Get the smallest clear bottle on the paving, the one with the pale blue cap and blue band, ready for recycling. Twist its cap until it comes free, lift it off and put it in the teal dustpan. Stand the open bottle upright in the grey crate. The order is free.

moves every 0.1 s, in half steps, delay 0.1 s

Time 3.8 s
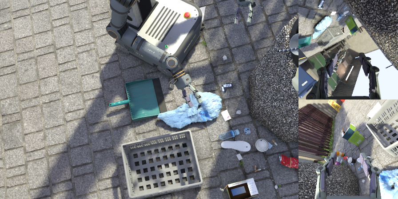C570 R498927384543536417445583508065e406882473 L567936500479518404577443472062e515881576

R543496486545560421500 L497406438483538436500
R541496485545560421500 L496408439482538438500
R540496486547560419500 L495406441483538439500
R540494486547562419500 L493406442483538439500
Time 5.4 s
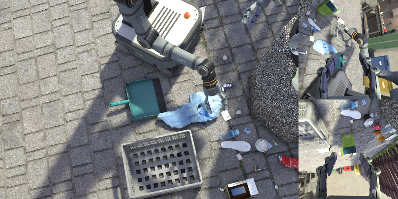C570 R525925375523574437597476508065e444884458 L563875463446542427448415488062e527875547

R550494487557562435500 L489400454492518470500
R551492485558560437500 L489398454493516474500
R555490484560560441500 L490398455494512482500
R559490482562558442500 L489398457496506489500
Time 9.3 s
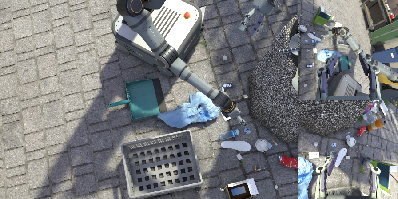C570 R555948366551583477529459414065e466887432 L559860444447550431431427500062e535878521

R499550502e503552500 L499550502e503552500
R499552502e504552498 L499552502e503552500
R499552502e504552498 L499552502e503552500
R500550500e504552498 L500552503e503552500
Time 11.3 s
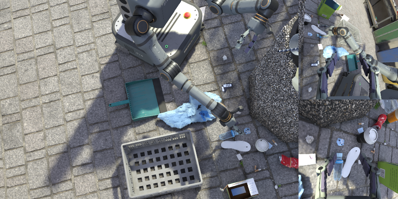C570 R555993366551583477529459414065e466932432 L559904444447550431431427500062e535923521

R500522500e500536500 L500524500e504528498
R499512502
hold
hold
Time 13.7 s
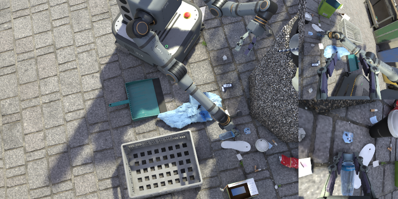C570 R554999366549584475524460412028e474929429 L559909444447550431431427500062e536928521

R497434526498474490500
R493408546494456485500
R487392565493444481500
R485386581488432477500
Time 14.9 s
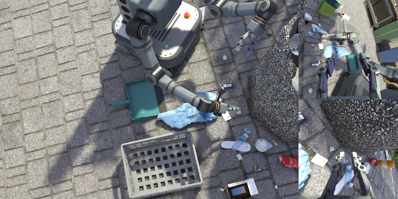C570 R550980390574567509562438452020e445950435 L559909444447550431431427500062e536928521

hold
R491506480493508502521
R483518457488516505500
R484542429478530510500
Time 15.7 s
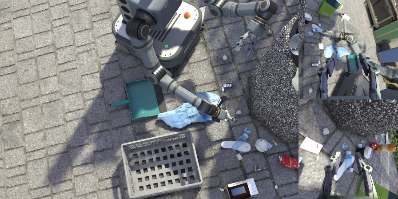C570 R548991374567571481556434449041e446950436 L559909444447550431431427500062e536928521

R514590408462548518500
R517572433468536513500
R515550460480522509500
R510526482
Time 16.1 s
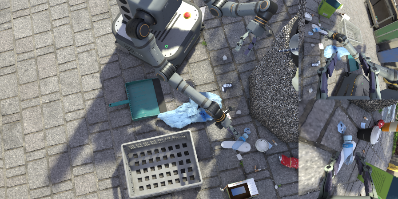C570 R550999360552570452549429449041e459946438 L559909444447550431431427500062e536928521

hold
hold
hold
hold
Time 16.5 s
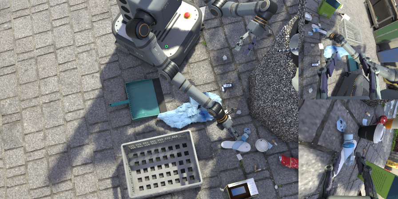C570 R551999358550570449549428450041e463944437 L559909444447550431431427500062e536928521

hold
hold
R498496499
R500496497
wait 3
R506510492
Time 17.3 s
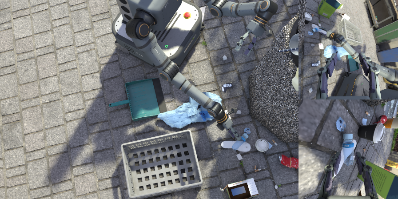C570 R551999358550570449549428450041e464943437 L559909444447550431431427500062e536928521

R514520483498500499500
R518526481
R514520486
R507512495502500501500
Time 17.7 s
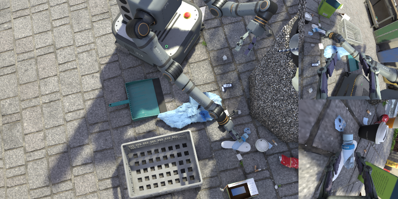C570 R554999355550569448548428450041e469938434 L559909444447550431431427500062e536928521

R497504503505500504500
R491498511509500511500
R484494516517500517500
R479490522524500525500
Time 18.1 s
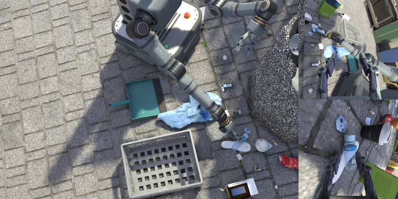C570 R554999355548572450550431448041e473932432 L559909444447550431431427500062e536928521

R474490525528500529500
R474490528529500527500
R474494528528500526500
R473496529525500523500
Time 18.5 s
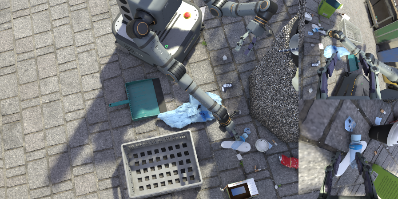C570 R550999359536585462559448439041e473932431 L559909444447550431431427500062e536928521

R470498530522500521500
R473492527513500513500
R476484522502500501500
R488474511488500490500
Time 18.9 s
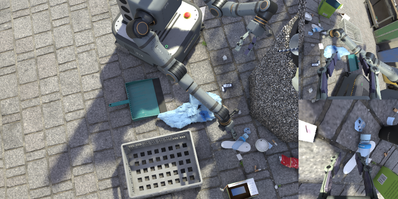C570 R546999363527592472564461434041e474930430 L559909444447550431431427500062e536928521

R501470498478500479500
R514474486471500473500
R522482480472500471500
R518488484478500479500
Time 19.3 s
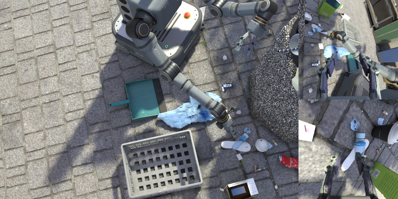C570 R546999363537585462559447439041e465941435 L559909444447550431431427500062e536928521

R511492491487500487500
hold
hold
hold
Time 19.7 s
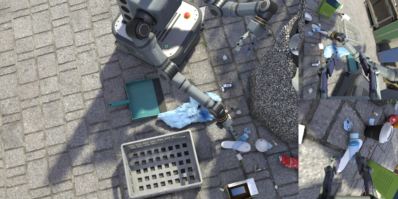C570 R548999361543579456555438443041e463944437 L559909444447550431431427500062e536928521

hold
R512504486494500495495
R523510472488500490500
R532516464484500484500
R533518467484498484500
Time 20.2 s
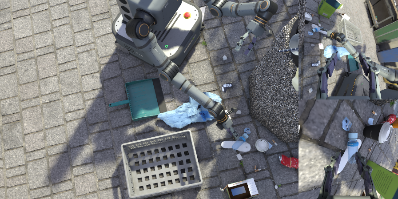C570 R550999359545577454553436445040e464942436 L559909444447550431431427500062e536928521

R525516476489498488500
R514512486492500494500
R504510495
R497510503
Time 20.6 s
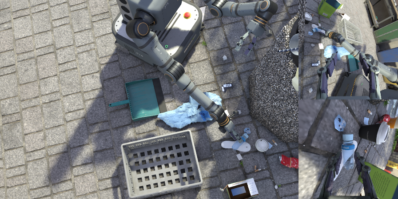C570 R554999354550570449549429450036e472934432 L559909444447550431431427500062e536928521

R495506506
hold
hold
hold
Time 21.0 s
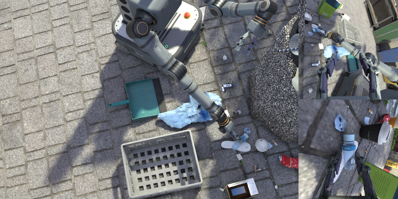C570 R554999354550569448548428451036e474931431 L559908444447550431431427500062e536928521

hold
R492500509508500506500
R486498514514500514500
R481498520522500521500
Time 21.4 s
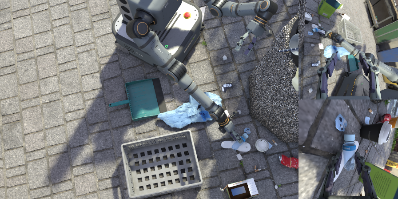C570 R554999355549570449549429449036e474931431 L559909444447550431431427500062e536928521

R477498525528500526500
R474500528528500526500
R472502531528500526500
R470506532525498523500
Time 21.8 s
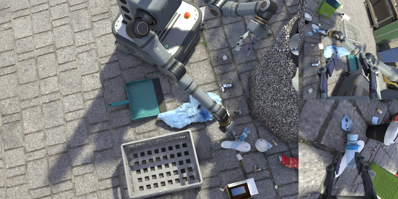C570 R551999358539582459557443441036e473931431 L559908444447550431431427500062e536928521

R470508532523498522500
R472506531520500519500
R475504526517500517500
R479496522509500508500
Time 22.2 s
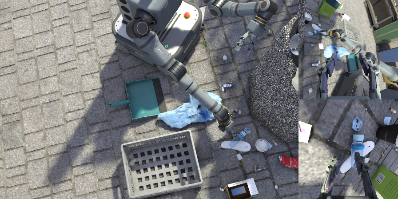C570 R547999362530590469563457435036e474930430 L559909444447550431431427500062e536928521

R483484517498500499500
R492472506486500486500
R508466494477500478500
R519472480471500473500
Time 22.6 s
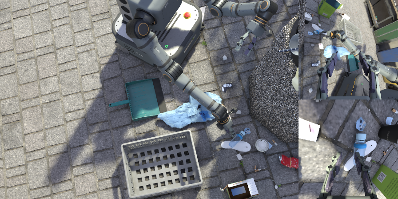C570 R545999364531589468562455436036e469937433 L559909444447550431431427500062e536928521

R526480475471500473500
R519488480478500479500
R512492489
hold
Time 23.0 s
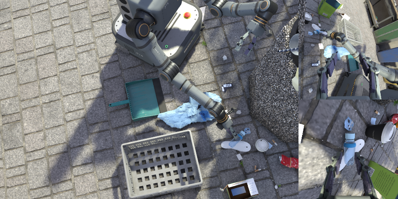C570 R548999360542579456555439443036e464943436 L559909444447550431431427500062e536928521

hold
hold
hold
R511510496500502500505
R519522493
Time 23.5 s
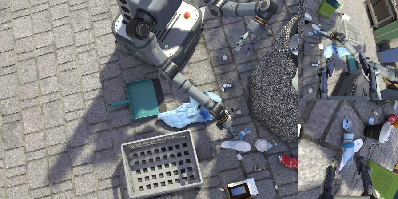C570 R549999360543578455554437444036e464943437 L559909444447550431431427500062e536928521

R525528489500504500500
R518524491502502501500
R507514498506502505500
R495504506512500510500
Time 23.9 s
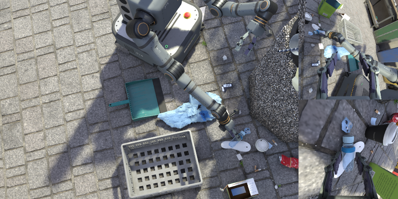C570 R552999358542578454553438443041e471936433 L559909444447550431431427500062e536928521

R484494516519500518500
R478486523525500523500
R473484529528500526500
R470486532526500525500
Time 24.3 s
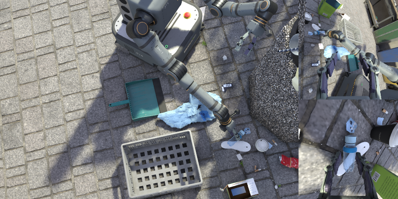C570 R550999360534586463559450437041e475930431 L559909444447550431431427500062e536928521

R470490532522500521500
R467498533516500516500
R466506534
R463510535
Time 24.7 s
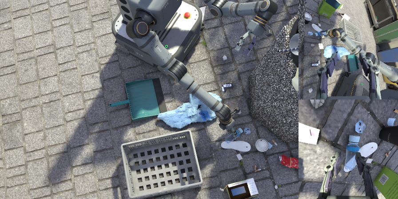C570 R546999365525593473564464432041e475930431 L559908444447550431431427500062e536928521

R466514531503500503500
R468514528
R471506522500500500500
R477492518497502497509
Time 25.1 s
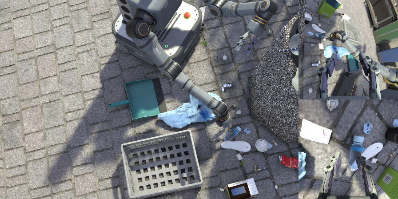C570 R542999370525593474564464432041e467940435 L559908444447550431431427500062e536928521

R500476513494502495500
R531458510489500491500
R554462511488500490500
R565472510486500488500
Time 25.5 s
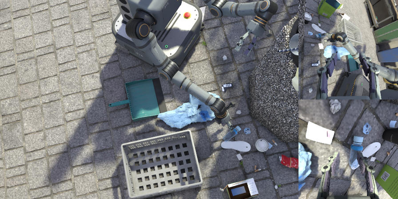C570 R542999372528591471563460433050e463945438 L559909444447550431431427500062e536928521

R565482510489500488500
R553490508491500489500
R536494507
R517498504495500496500
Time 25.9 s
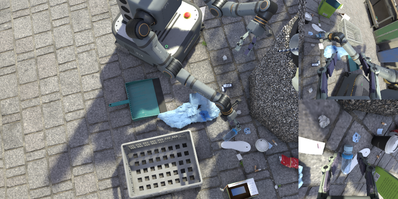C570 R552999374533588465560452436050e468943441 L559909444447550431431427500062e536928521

hold
hold
hold
hold
R504508495511506491493
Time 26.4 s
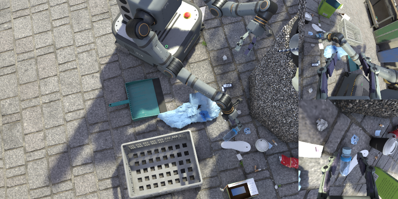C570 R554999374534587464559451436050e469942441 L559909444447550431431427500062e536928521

R509520489520510485500
R510530485520510485500
R512534486
R510534488
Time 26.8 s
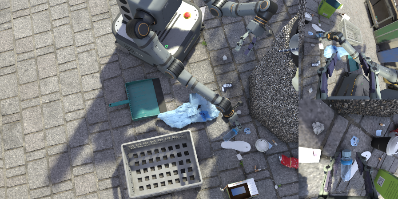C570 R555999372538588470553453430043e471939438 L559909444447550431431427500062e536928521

R509528492
R505518497
R502506501498500499475
R499502502
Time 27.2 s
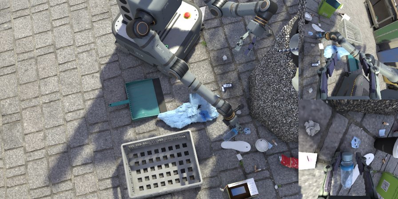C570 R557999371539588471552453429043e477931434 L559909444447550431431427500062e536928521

R497502503
R499502502
hold
hold
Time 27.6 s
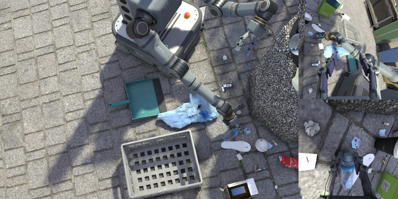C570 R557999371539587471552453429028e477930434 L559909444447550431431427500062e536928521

hold
hold
R497490503 L521496518509480502500
R496478505 L543492533519458505500
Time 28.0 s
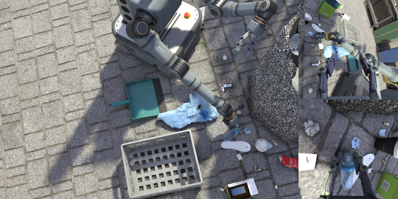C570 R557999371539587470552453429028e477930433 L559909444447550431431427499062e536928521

R501448511504492498500 L560488547524440509500
R510418519507480495500 L561488548521436510500
R524394528508466491500 L546492536515454507500
R536382535510456488500 L525494521507474504500
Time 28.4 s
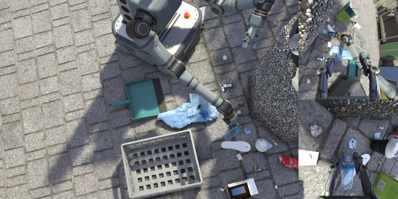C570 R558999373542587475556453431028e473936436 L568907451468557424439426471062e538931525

R544376544508446484500
R546374548508440481500
R542374556506434477500
R535374561505430473500
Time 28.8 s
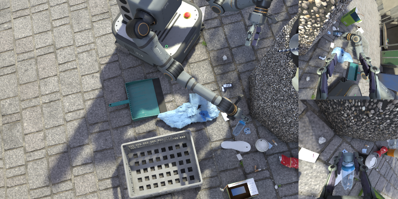C570 R564988379554584492569451447028e470938435 L570907452473558423443426465062e538931527

R524376567499426470500
R513376571496424468500
R501380577493422465500
R490382580490422463500
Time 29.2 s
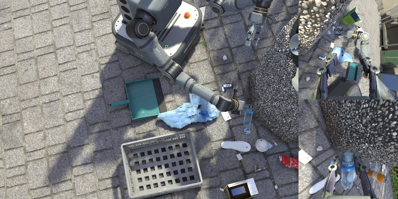C570 R568968390565575516576439477028e469936432 L570907452473558423443426465062e538931527

R478388583485422462500
R468392588484422460500
R460396589481422461500
R453400591479424459500
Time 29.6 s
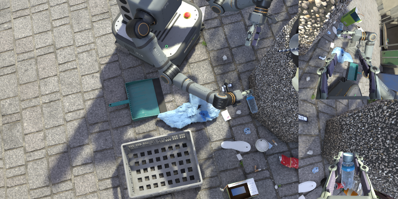C570 R565951403567563539563424514028e466937430 L570907452472558423443426465062e538931527

R449404595478426458500
R448410597476428460500
R449414601475430461500
R456418606477436462500
